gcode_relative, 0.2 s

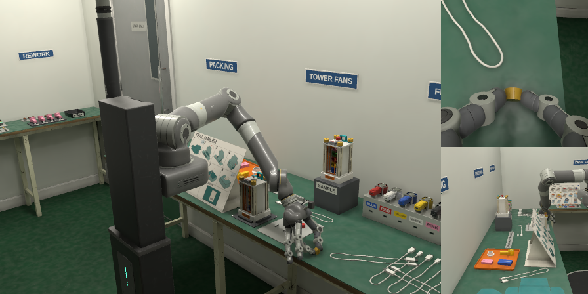R 425 -340 23, 1 -64 -76, -100 -1 0, 16, tips 0 -22 175, 30 106 171, 0 17 178, -30 106 170. Base. Camera -709 -1259 881, 59 75 -31, 78 -63 -4

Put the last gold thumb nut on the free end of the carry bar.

G91 G1 X-0.1 Y-0.3 Z0.3 A2.8 B0.4 C0.0 S1.2
M100 (index) 0.0 -4.8 1.8
M100 (ring) 0.0 -4.5 2.6
